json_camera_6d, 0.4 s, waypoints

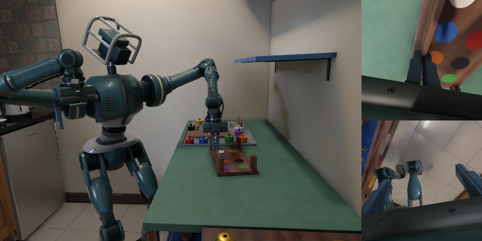R -343 5 844, 5 97 22, -80 17 -58, 110. L 158 127 1118, 5 100 0, 100 -5 0, 5. Base. Camera 443, -5 -97 -22
{"right": {"position": [-0.343, 0.005, 0.844], "rotation": [0.603, 0.146, -0.785, -0.797, 0.169, -0.580], "gripper": 0.110}, "left": {"position": [0.158, 0.127, 1.118], "rotation": [-0.002, -0.004, 1.000, 0.999, -0.053, 0.001], "gripper": 0.005}, "base": [0.000, 0.000, 0.000]}

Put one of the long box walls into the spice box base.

{"right": {"position": [-0.344, 0.005, 0.844], "rotation": [0.603, 0.146, -0.785, -0.797, 0.169, -0.580], "gripper": 0.110}, "left": {"position": [0.158, 0.127, 1.118], "rotation": [-0.006, -0.019, 1.000, 0.998, -0.055, 0.005], "gripper": 0.015}, "base": [0.000, 0.000, 0.000]}
